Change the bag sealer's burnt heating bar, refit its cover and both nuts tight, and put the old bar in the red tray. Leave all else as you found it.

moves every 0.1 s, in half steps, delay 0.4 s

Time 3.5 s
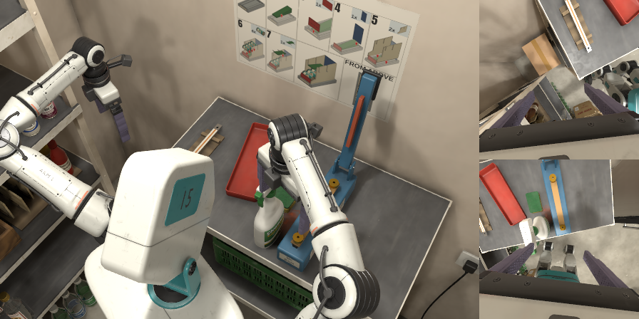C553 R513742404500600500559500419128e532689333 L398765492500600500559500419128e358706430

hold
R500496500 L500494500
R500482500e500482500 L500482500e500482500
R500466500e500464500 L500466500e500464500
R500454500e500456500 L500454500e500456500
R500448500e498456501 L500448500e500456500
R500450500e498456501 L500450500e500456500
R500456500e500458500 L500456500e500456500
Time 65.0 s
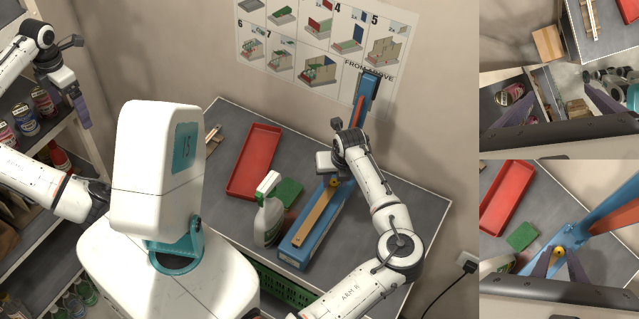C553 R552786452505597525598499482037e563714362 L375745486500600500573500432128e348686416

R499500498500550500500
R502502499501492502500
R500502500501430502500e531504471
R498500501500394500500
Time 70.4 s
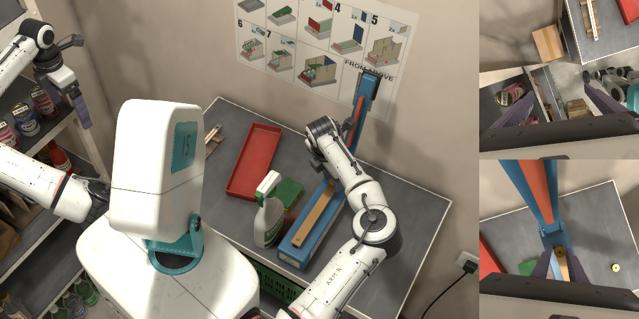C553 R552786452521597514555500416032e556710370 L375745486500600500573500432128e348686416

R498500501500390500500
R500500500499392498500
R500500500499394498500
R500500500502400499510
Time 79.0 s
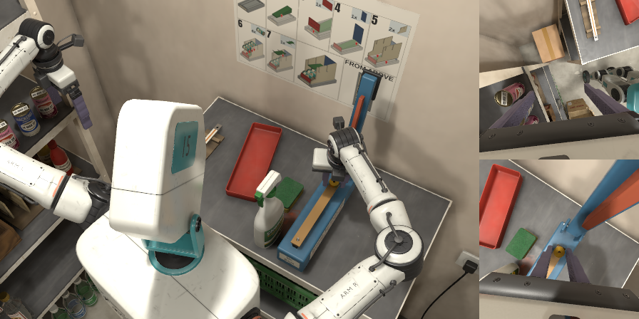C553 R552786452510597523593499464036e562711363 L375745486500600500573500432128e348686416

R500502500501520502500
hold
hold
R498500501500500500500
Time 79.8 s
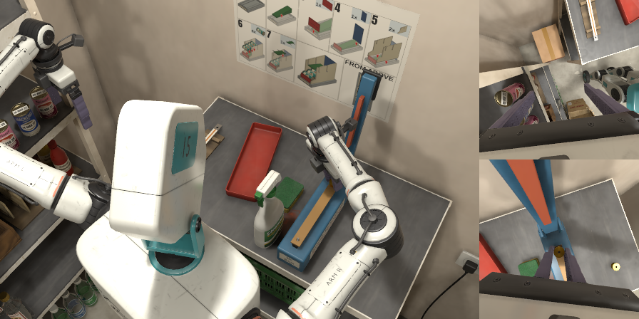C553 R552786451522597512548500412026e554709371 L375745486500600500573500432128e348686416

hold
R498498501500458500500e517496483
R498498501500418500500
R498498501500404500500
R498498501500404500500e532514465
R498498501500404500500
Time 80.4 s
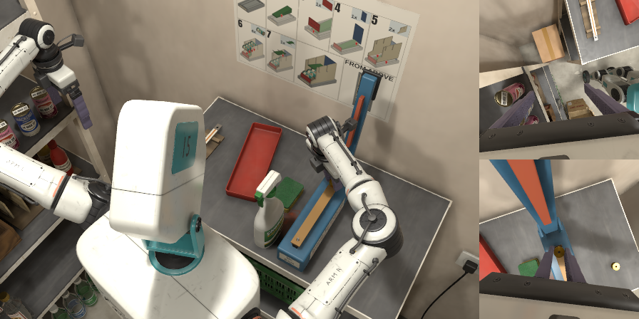C553 R552786451521597515558500419026e556709369 L375745486500600500573500432128e348686416

R497498500500404500500
R499500498499404498500
R500502500499404498500e501522502
R500500500499404498500
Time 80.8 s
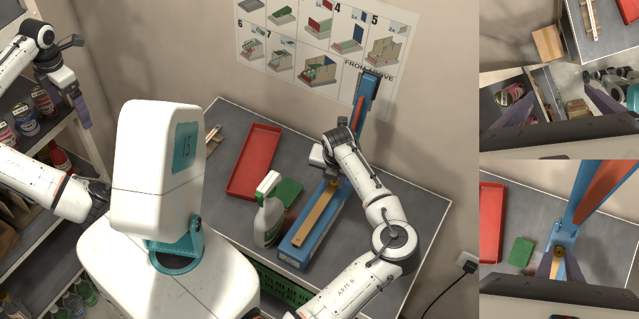C553 R552785452505597525598500478026e563712362 L375745486500600500573500432128e348686416

R500498500502410499500
R499496498502444499500
R500494500502480499500
R500494500
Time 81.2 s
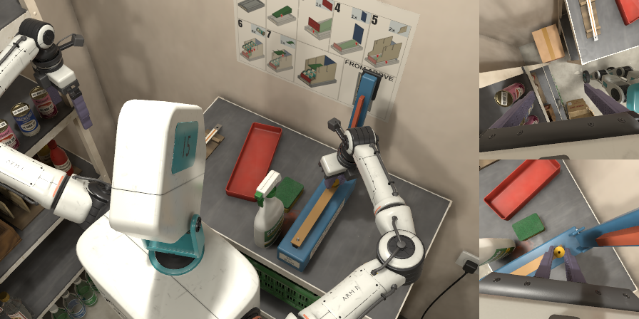C553 R551785452488597522587500549026e564718362 L375745486500600500573500432128e348686416

hold
hold
hold
R500478500
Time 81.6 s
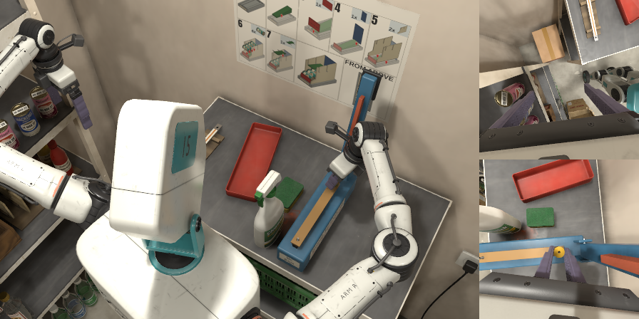C553 R551784452483597519572500569026e563719364 L375745486500600500573500432128e348686416

R504456499500504500500
R532450499500522500500e500466497
R560462498498542501500
R583504499498558501500
R592554498500566500500
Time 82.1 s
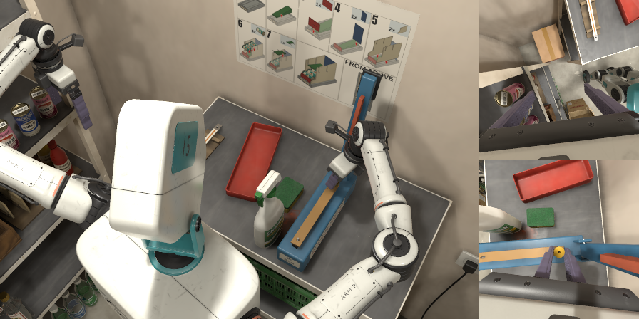C553 R551783451483597519572500569026e563719364 L375745486500600500573500432128e348686416

R583586499502560499500
R566596499500546497500
R540596498499528498500e498540504
R520590500500516500500
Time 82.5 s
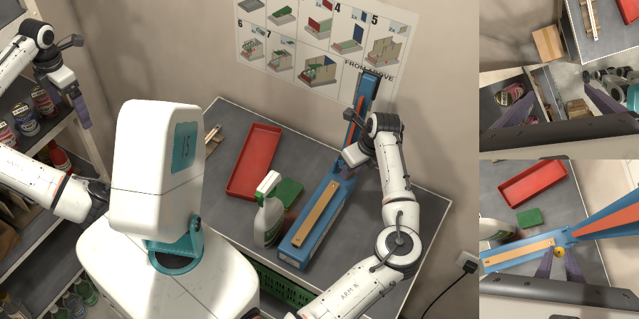C553 R566778451489597523592501540026e564716361 L375745486500600500573500432128e348686416

R508570501
R502550499
R500526500
R498512501500500500514
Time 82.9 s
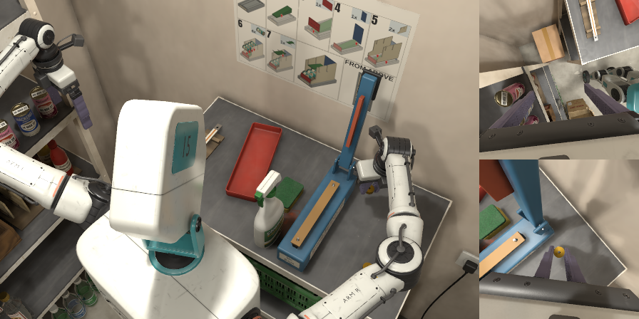C553 R578799451497597524599500511026e564726362 L375745486500600500573500432128e348686416

hold
hold
hold
hold
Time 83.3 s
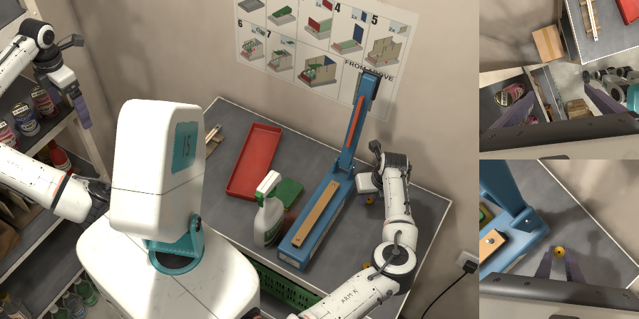C553 R579808451498597525600500509026e564730362 L375745486500600500573500432128e348686416

hold
R500480500
R499454498
R488428494497506500500
R476412488494512499500e506438488
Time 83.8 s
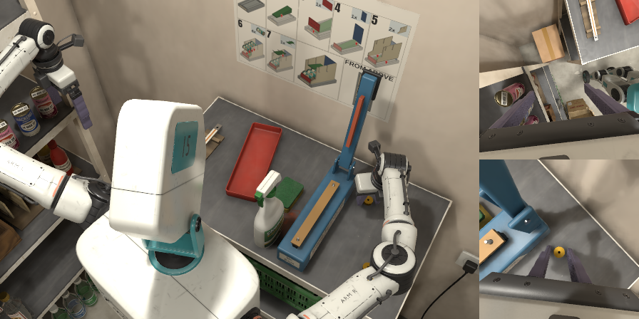C553 R579809451498597525600500509040e564730362 L375745486500600500573500432128e348686416

R452414478490524500500
R429426467486536501500
R415438460482544503500
R407446456482546506500
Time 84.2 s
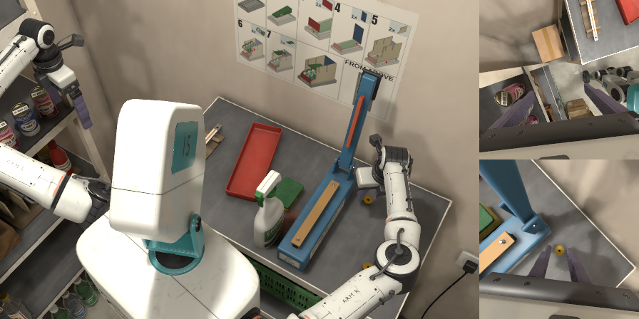C553 R577797450499597524600500506040e565721360 L376745486500600500573500432128e348686416

R402448457483548507500e483452510
R404454458483546507500e479456512
R418488465486538508500e485480513
R440524474489530508500
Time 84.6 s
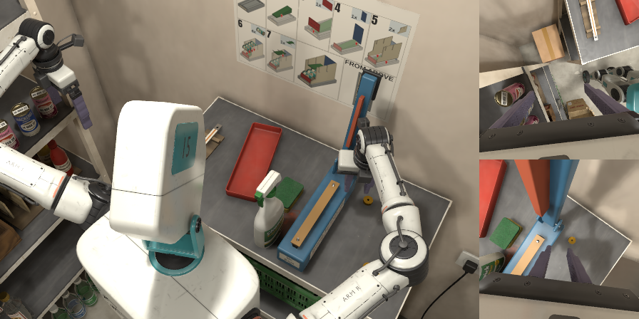C553 R561781443503599513597500478040e564709359 L375745486500600500573500432128e348686416

R468538486494516505500
R489534495
R499520498498500501500
hold
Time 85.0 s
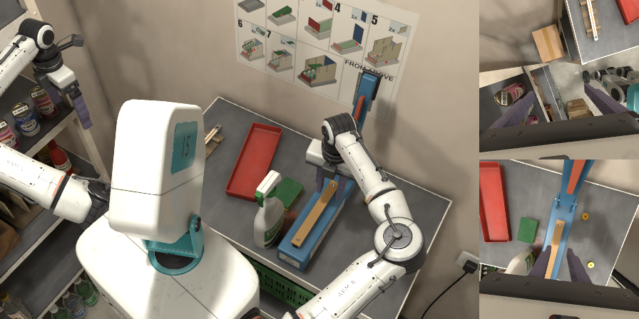C553 R542775434502600502586500448040e561704361 L375745486500600500573500432128e348686416

hold
hold
hold
hold
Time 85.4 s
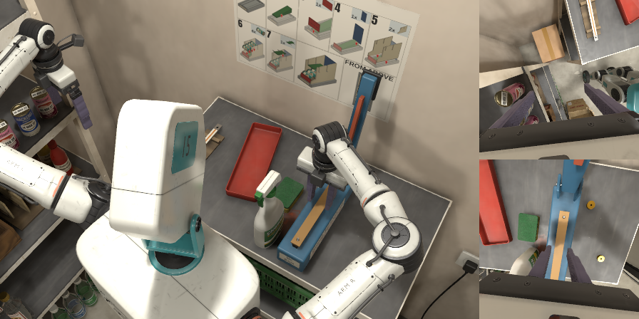C553 R540781433500600500583500444040e561706362 L375745486500600500573500432128e348686416

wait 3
R495516494
R491532487
R491536487
R493530490
R495518494
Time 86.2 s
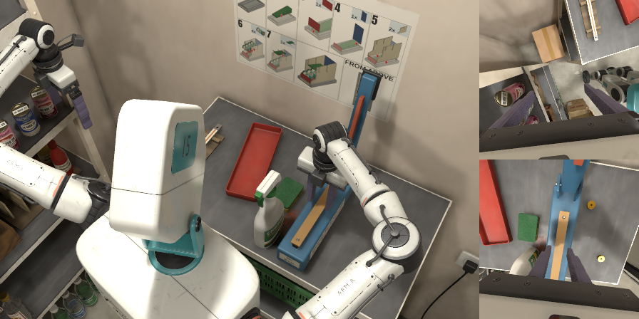C553 R539782433500600500583500445040e562707362 L375745486500600500573500432128e348686416

hold
hold
R500498500500500500460
hold
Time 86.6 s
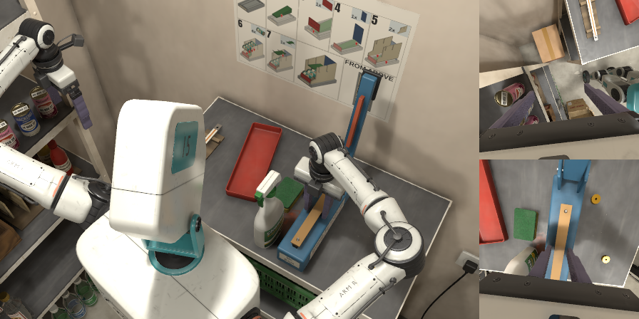C553 R538789430500600500583500445040e563710361 L375745486500600500573500432128e348686416

R500500500
hold
hold
hold
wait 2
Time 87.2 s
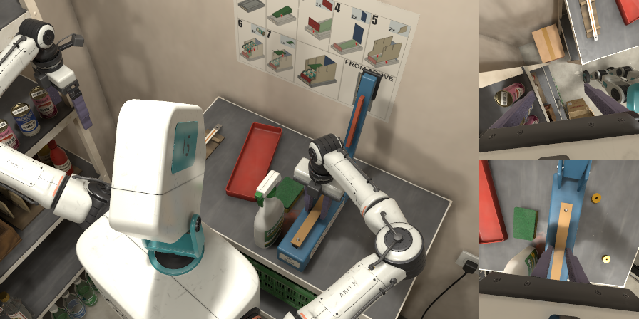C553 R538789430500600500583500445025e563709361 L375745486500600500573500432128e348686416

R500480500
R503460498e499474491
R517448490
R535454477
R558496464
R571544454
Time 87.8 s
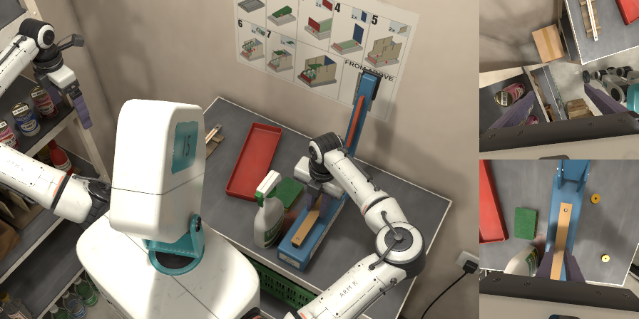C553 R538784430500600500583500445025e563707360 L375745486500600500573500432128e348686416

R572574453e534532448
R564580459e527534456
R546586472e519540474
R527588483e510540490
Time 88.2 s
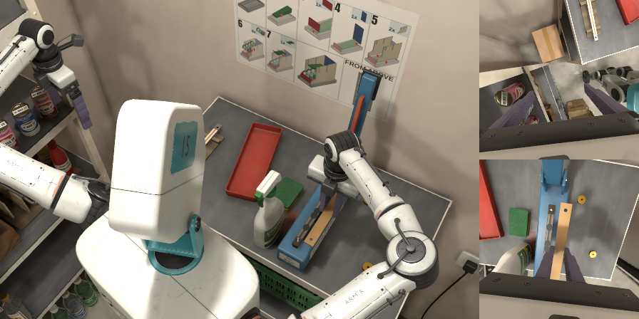C553 R547782424500600500583500445025e566705354 L375745486500600500573500432128e348686416

R513572493
R502548499
R498526501
R500512500502500499515
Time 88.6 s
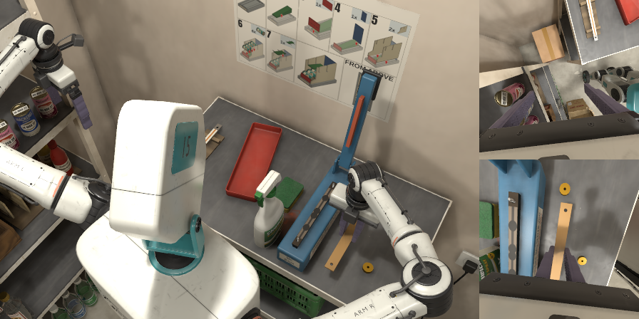C553 R560802416500600500583500445025e573716345 L375745486500600500573500432128e348686416

hold
hold
hold
hold
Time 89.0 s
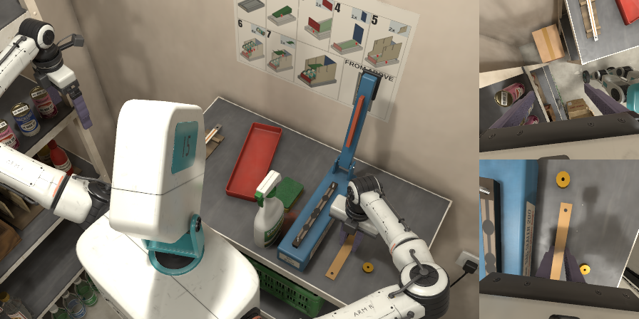C553 R560810416500600500583500445025e573719346 L375745486500600500573500432128e348686416

hold
hold
hold
R500478500 L512514503500500500460
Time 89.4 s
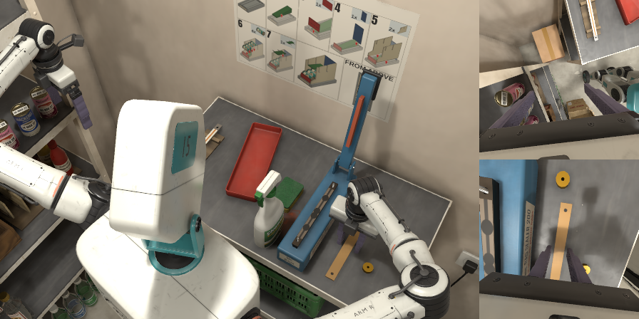C553 R560810416500600500583500445040e573719345 L375745486500600500573500432128e348686416

R500454500 L526530509500500500460
R503428500 L540548515500500500460
R512414499e499458486 L554562520
R543416494e500458480 L564572523
R575430488 L566574524
R594452484 L562568522
